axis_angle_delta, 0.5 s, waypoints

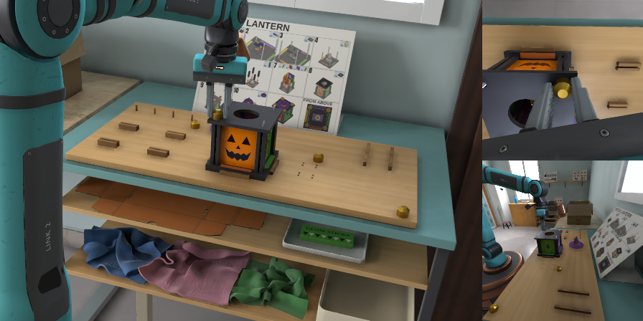R 657 -52 159, 0 0 -100, -30 95 0, 24. Camera -422 -457 607, 86 27 -44, 33 -94 7

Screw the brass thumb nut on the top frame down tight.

position: 0.0 0.1 0.0; rotation: 0.00 0.00 -1.00 65.1; gripper: 0.0
